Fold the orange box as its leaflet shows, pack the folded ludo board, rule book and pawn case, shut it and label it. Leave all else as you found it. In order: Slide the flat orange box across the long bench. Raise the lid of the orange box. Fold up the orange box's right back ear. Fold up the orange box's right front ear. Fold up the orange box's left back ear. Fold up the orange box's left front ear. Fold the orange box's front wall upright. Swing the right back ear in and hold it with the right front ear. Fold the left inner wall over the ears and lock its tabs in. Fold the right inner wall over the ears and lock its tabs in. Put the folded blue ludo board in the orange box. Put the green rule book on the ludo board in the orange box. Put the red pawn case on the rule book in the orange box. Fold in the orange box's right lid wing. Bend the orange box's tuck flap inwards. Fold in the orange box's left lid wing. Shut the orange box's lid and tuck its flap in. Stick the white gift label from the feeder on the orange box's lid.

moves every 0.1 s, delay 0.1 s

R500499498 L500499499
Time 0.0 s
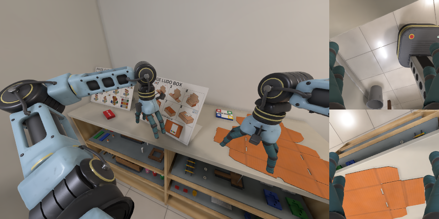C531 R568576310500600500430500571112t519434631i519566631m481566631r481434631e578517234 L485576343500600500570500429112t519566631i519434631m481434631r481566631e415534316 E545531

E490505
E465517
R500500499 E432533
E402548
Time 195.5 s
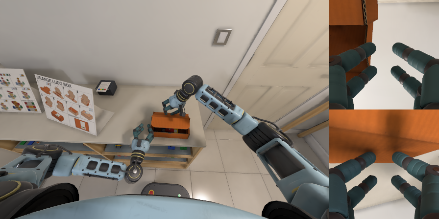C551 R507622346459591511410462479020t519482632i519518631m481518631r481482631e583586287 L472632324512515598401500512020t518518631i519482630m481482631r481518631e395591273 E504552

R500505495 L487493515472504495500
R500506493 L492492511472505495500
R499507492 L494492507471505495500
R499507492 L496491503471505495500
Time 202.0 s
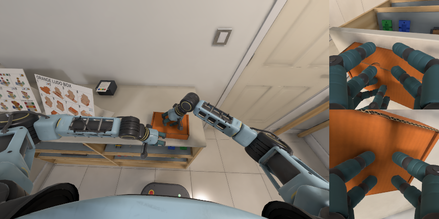C551 R506638337460591512409462481020t519482632i519518631m481518631r481482631e586593281 L495634306545588514411542518020t518518631i519482631m481482631r481518631e396571288 E504552

Rt500499500
hold
Rt500499500
R501491499t500490500i500508500m500508500r500492500 L491499500499500504500t500496500i500506499m500504500r500495500
R505472499500501500500t500488499 L476499501497499510500
R518464498500501498500 L463498501495498515500i500505500m500504500r500495500
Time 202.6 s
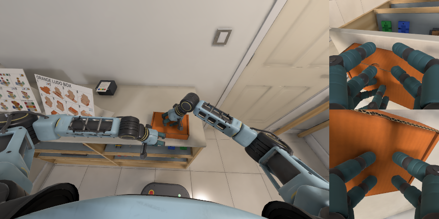C551 R506637337460591512409462482028t519477631i519521631m481521631r481479631e587592281 L493634306542590514410540518015t518516631i519484631m481484631r481516631e395569288 E504552

R537472496500500494500t500499500 L456498501493497518500t500496500i500504500m500504500r500495500
R553486495499500492500 L454498501493497519500i500504500m500504500r500495500
R562493495499500490500 L453498501493497519500t500496500i500505500m500504500r500495500
R564496496499500490500 L453498502493497520500t500496500i500504500m500504500r500495500
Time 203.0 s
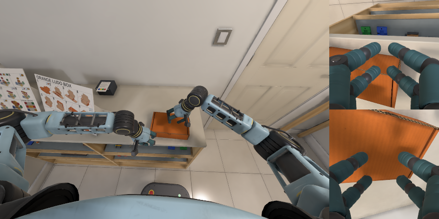C551 R519629336466593512407468482037t519473631i519526631m481526631r481474631e596587278 L478634307523597508403522513006t518512631i519489631m481488631r481510631e392565286 E504552

R564496495499500490500t500501500 L453499502492497520500t500496500i500504500m500504500r500495500
R565497495499500490500 L461499501494497517500t500496500i500505500m500504500
R565496495499500489500 L476499500t500496500m500504500
R565497495499500489500 Lt500499500i500503499m500503499r500496499
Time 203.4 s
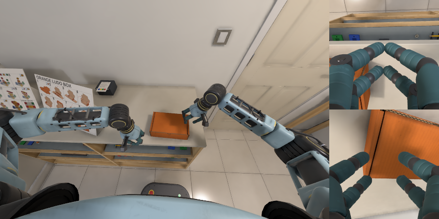C551 R541628334477597511404479483036t519474631i519526631m481526631r481474631e607582271 L462634307503600501400503509000t518507631i519494631m481492631r481506631e390563284 E504552

R564496495499500489500 Lt500497498i500506497m500506497r500493497
R564497495499500489500 Lt500497498
R564497495499500489500 Lm500506498
R564497495499500489500 Li500505498
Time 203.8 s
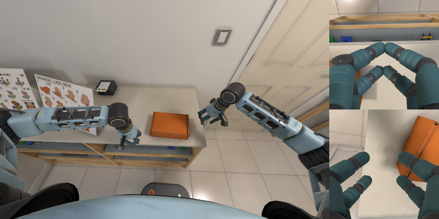C551 R563627333489599510402491483036t519474631i519526631m481526631r481474631e615577264 L461634307500600500400500508000t518507631i519495631m481493631r481505631e389562284 E504552

R564497495499500490500
R563496495499500490500
R563496495499500490500 Lt500497499m500505498
R563497494499501489500
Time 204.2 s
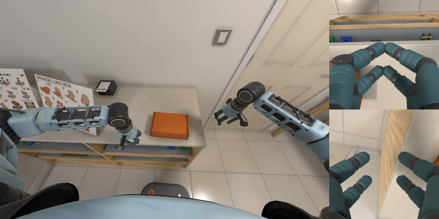C551 R586626331500600509402502482036t519474631i519526631m481526631r481474631e620571257 L461634307500600500400500508000t518507631i519494631m481493631r481505631e389562284 E504552

R563497494499501489500 Lr500495498
R562497495499500489500 Li500504498
R562496495499500489500 Lm500504498
R562497495499500489500
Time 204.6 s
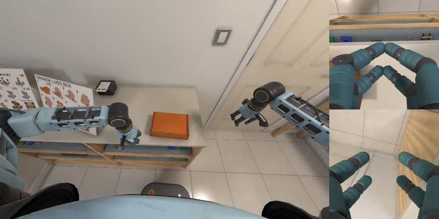C551 R608625330513599507402514483036t519474631i519526631m481526631r481474631e623567252 L461634307500600500400500508000t518507631i519494631m481493631r481505631e389562284 E504552

R563497495499500489500 Lt500498499
R563497494499500490500
R563496495500500490500
R551496495500500491500 Lm500504498
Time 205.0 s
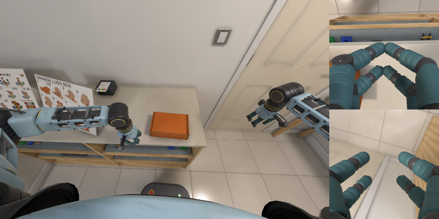C551 R630624328524597506405525482036t519474631i519526631m481526631r481474631e625564248 L461634307500600500400500508000t518507631i519494631m481492631r481505631e389562284 E504552

R530497497
R512498498
hold
Lr500496497
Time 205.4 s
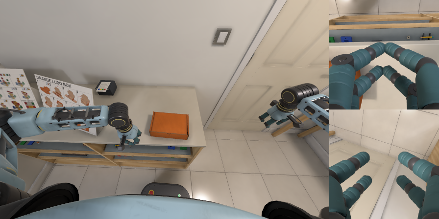C551 R641623327530595506406530482036t519474631i519526631m481526631r481474631e625564248 L461634308500600500400500508000t518507631i519494631m481492631r481505631e389562284 E504552

hold
Lm500504498r500496498
hold
R498499499 Lt500498499
hold
Li500503498
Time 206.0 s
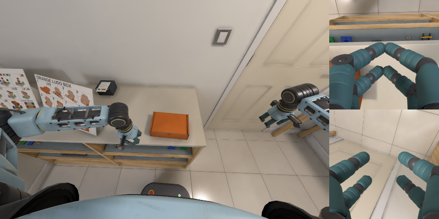C551 R641623327530595506407531482036t519474631i519526631m481526631r481474631e625564247 L461634308500600500400500508000t518507630i519494631m481493631r481505631e389562284 E504552

hold
Lr500496498
Lm500503498
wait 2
B501501507
B502503518
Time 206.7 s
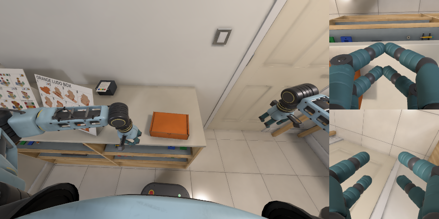C551 R641623327530595506406531482036t519474631i519526631m481526631r481474631e625564248 L461634308500600500400500508000t518507630i519494630m481492630r481505630e389563285 E504552

R498499500 B503505531
B504506542
B506507553
B507509562
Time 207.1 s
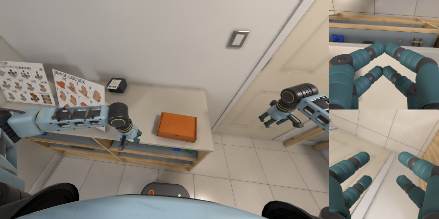C551 R640623328530595506407531482036t519474631i519526631m481526631r481474631e625564248 L461634308500600500400500508000t518507630i519494630m481492630r481505630e389563284 E504552

B507510568
B507511573
B507511576
B508512576
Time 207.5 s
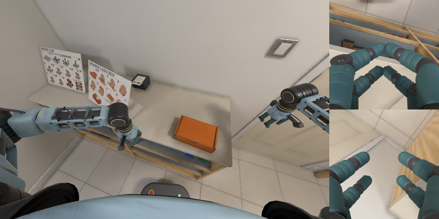C551 R641623327530595506407531482036t519474631i519526631m481526631r481474631e625564247 L461634307500600500400500508000t518507630i519494630m481492630r481505630e389562284 E504552

B508511573
Lm500503499 B507510568
B506509562
B505508554
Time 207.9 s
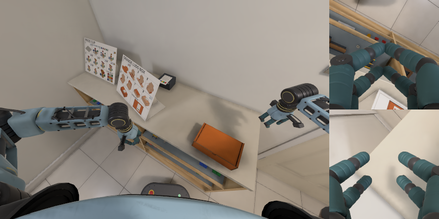C552 R641623327530595506407531482036t519474631i519526631m481526631r481474631e625564247 L461634307500600500400500508000t518507630i519494630m481492630r481505630e389562284 E504552

B504506544
B503505532
B502503519
B501501508
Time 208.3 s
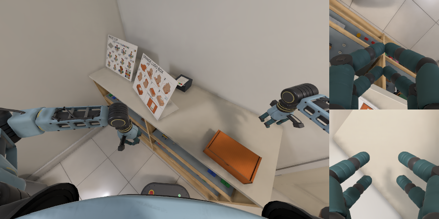C551 R641623327530595506407531482036t519474631i519526631m481526631r481474631e626564247 L461634307500600500400500508000t518507630i519494630m481492630r481505630e390562284 E504552

B502500508
B504499518
B507499532
B510499543
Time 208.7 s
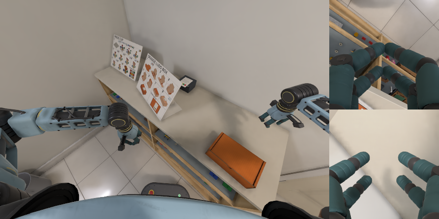C551 R640624328530595506406531482036t519474631i519526631m481526631r481474631e625564248 L461634308500600501400500508000t518507630i519494630m481492630r481505630e389563285 E504552

B512499553
B513499562
B515499569
B516499573
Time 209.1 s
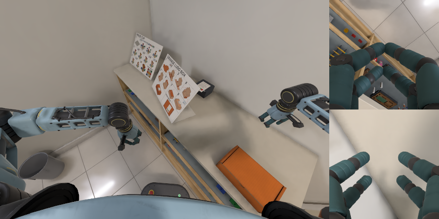C551 R641623327530595506406531482036t519474631i519526631m481526631r481474631e625564248 L461634308500600500400500508000t518507630i519494630m481492630r481505630e389563284 E504552

B516499576
B516500576
B516500574
B515499569
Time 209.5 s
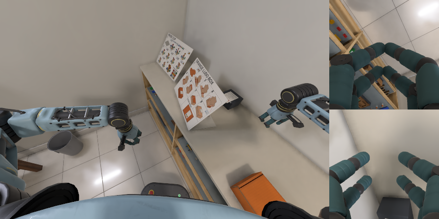C551 R641624327530595506407531482036t519474631i519526631m481526631r481474631e625564248 L461634307500600500400500508000t518507630i519494630m481492630r481505630e389562284 E504552

B514499563
B512499555
B510499545
B507499534
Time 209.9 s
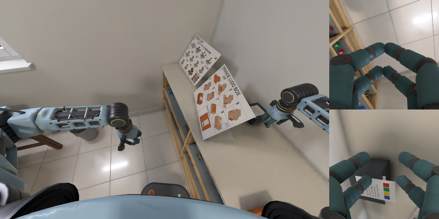C552 R641623327530595506407531482036t519474631i519526631m481526631r481474631e625564247 L461634307500600500400500508000t518507630i519494630m481492630r481505630e389562284 E504552

B504500522
B502500510
hold
hold
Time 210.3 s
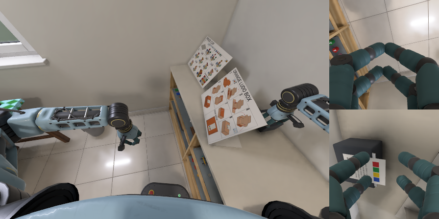C551 R641623327530595506407531482036t519474631i519526631m481526631r481474631e626564247 L461634307500600500400500508000t518507630i519494630m481492630r481505630e389562284 E504552

hold
hold
hold
hold
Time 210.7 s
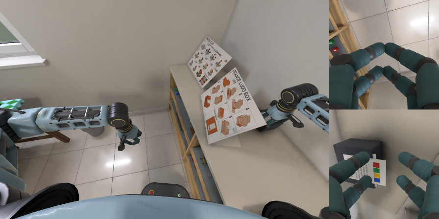C551 R641623327530595506407531482036t519474631i519526631m481526631r481474631e625564248 L461634307500600500400500508000t518507630i519494630m481492630r481505630e389562284 E504552

hold
R502509515
R504520532500501500500
R505528545
R505529547
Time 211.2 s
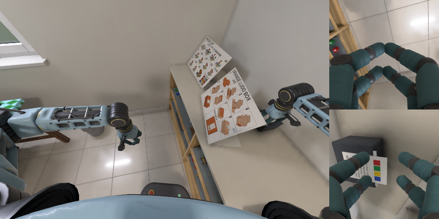C551 R642627334530595506406530483036t519474631i519526631m481526631r481474631e621569257 L461634308500600501400500508000t518507630i519494630m481492630r481505630e389563285 E504552

R503520532
R500510516
hold
hold
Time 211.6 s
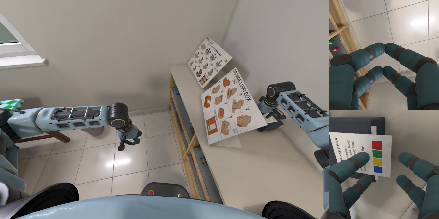C552 R643634344530595505406530483036t519474631i519526631m481526631r481474631e615573265 L461634307500600500400500508000t518507630i519494630m481492630r481505630e389562284 E504552

R500499499
hold
R501503499
R502511499
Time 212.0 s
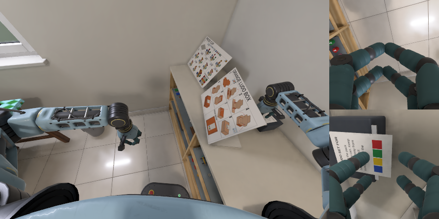C551 R643634344530595506406531483036t519474631i519526631m481526631r481474631e615573266 L461634307500600500400500508000t518507630i519494630m481492630r481505630e389562284 E504552

R505516498
R508517498
R511513499
R514507500
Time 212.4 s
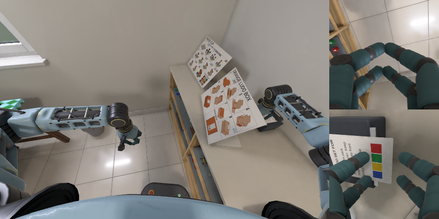C551 R646639344530595505406531483036t519474631i519526631m481526631r481474631e614575267 L461634307500600500400500508000t518507630i519494630m481492630r481505630e389562284 E504552

R512501501
hold
hold
R500499499
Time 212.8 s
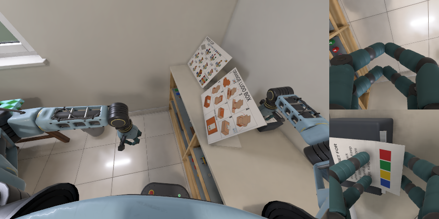C551 R649641345530595505406530483036t519474631i519526631m481526631r481474631e613575268 L461634307500600500400500508000t518507630i519494630m481492630r481505630e389562284 E504552

hold
hold
R499497499t500505500i500495500m500496500r500505500
R499496499
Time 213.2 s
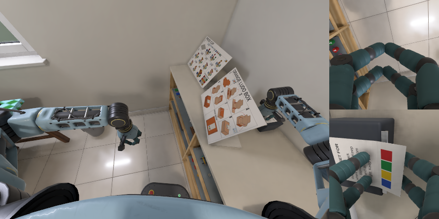C551 R649641345530595506406531483034t519475631i519525631m481525631r481475631e613575268 L461634307500600500400500508000t518507630i519494630m481492630r481505630e389562284 E504552

R500495499t500505500m500496500
R500495499t500505500i500496500m500496500r500504500
R499494499t500505500i500496500m500496500r500504500
R499494499t500505500i500496500m500496500r500504500
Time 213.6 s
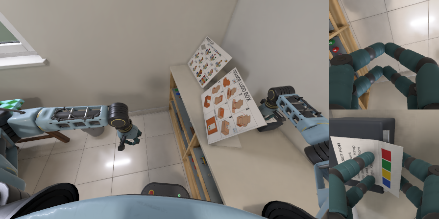C551 R649639345530595506406531483022t519482631i519519631m481520631r481480631e613574268 L461634307500600500400500508000t518507630i519494630m481492630r481505630e389562284 E504552

R499494499t500505500i500496500m500496500r500504500
R500495498t500505500i500496500m500496500r500504500
R500495498t500505500i500496500m500496500r500504500
R499495499t500505500i500496500m500496500r500504500
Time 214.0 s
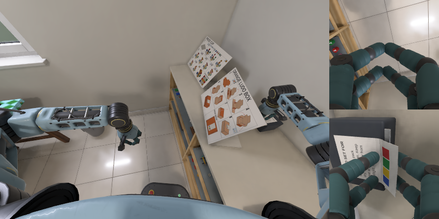C551 R650638345530595506406531483011t519488631i519515631m481516631r481485631e614574268 L461634307500600500400500508000t518507630i519494630m481492630r481505630e389562284 E504552

R499495499t500505500i500496500m500496500r500504500
R499495499t500505500i500496500m500496500r500504500
R499495499t500505499i500496500m500496500r500504500
R499494499t500503499i500496500m500496500r500504500
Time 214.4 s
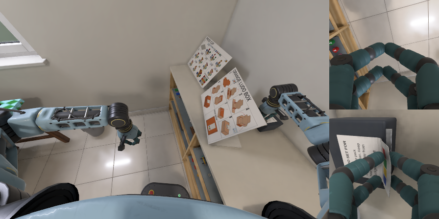C551 R650636345530595506406531483000t519494631i519511631m481511631r481490631e614573268 L461634307500600500400500508000t518507630i519494630m481492630r481505630e389562284 E504552

R499494499t500502500i500496500m500496500r500504500
R499494499t500500501i500495500m500496500r500504500
R499490499i500494500m500496500r500504500
R499485499t500502499i500498499m500499500r500501500
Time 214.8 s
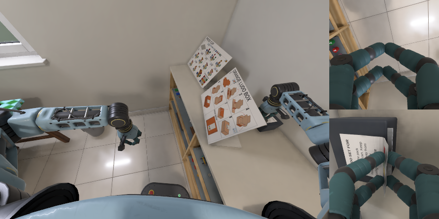C551 R649634345530595506406531483000t519494632i519508632m481508631r481493631e614572268 L461634307500600500400500508000t518507630i519494630m481492630r481505630e389562284 E504552

R499478499t500508496i500492496m500493497r500508496
R499473499t500512494i500485492m500486493r500515492
R499468499t500514492i500481489m500482489r500518489
R499466498t500512493m500483490r500517490
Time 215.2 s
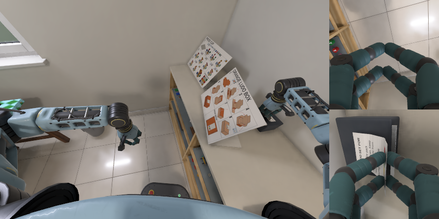C551 R649627345530595506406531483000t519496631i519508631m481506631r481495630e615571267 L461634307500600500400500508000t518507630i519494630m481492630r481505630e389562284 E504552

R500465498t500512494r500516491
R500465498
R499465499
R499467499
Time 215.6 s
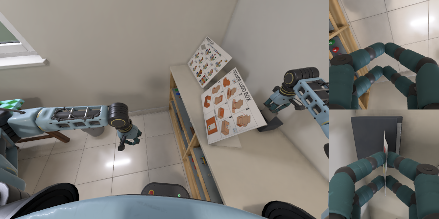C551 R650614345530595506406531483000t519497630i519508631m481506630r481495630e617566266 L461634307500600500400500508000t518507630i519494630m481492630r481505630e389562284 E504552

R499476499
hold
hold
hold
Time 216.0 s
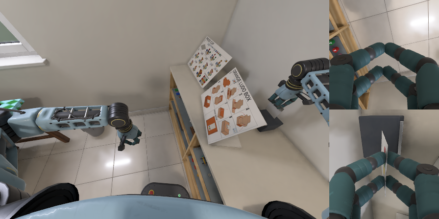C551 R650608345530595506406531483000t519497630i519508631m481506630r481495630e617564267 L461634307500600500400500508000t518507630i519494630m481492630r481505630e389562284 E504552

hold
R488499490
R477499480
R469499473
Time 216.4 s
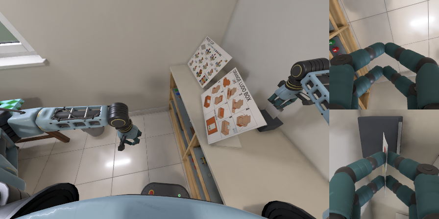C552 R646608342530595506406531483000t519497630i519508631m481506630r481495630e619565263 L461634307500600500400500508000t518507630i519494630m481492630r481505630e389562284 E504552

R468500471e514494473
R476500479e509494482 Li500504499
Re504497492
Lr500497498
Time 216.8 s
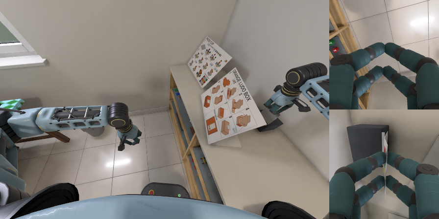C551 R638608336531595506407531483000t519497630i519508631m481506630r481495630e623563256 L461634308500600500400500508000t518507630i519494631m481492630r481505630e389562285 E504552

hold
Li500504498
Lr500497499
hold
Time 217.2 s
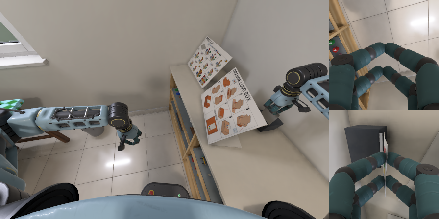C551 R638608335530595506406531483000t519497630i519508631m481506630r481495630e623563256 L461633307500600500400500508000t518507630i519494631m481492630r481505630e389562284 E504552

hold
Rt500511495i500480489m500483491 B499500494
B496500483
B494501470
